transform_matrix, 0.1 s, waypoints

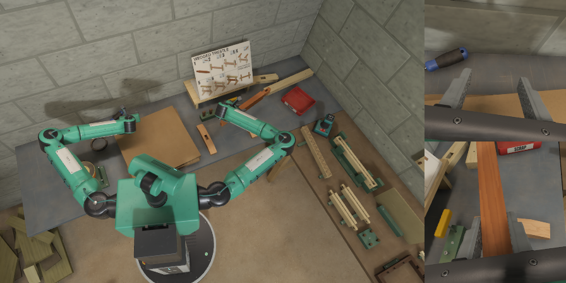R 631 -469 225, 44 -66 -61, -83 -56 1, 32. L 695 199 145, 78 12 -61, 16 -99 1, 62. Base. Camera -264 -132 1527, 46 -9 -88, -11 -99 5
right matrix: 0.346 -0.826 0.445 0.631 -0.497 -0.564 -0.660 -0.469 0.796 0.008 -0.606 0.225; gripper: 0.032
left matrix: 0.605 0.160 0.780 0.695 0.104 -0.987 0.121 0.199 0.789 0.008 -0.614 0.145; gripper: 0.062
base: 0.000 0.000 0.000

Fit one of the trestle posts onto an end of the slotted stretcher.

right matrix: 0.346 -0.829 0.439 0.631 -0.496 -0.559 -0.664 -0.470 0.796 0.011 -0.605 0.225; gripper: 0.022
left matrix: 0.606 0.161 0.779 0.695 0.102 -0.987 0.124 0.198 0.789 0.004 -0.614 0.145
base: -0.006 0.031 0.038
